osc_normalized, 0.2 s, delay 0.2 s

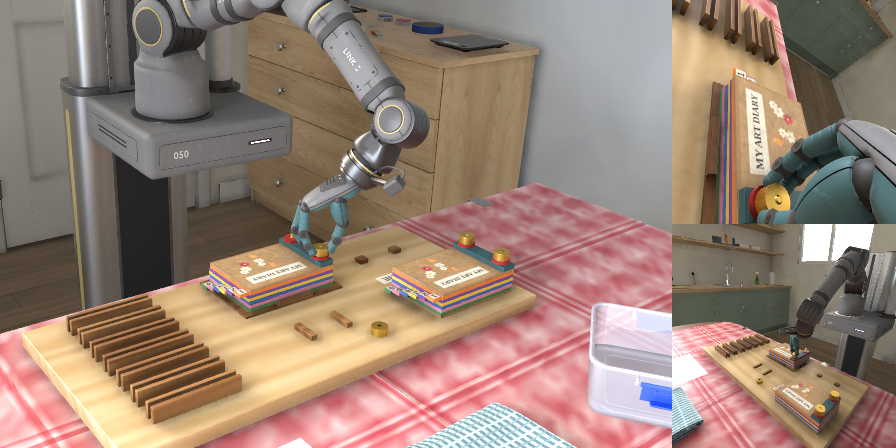R 513 13 85, 0 1 -100, -59 -81 -1, 15, tips 10 26 104, 20 51 105, 6 55 105. Base. Camera 1417 -647 600, -73 56 -39, 59 81 4

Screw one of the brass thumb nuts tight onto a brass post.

[0.002, -0.001, 0.002, 0.002, 0.001, -0.193, 1.00, 0.005, 0.008, -0.004, 0.000, -0.006, -0.003, 0.000, 0.000, 0.000, 0.000, 0.000, 0.000]
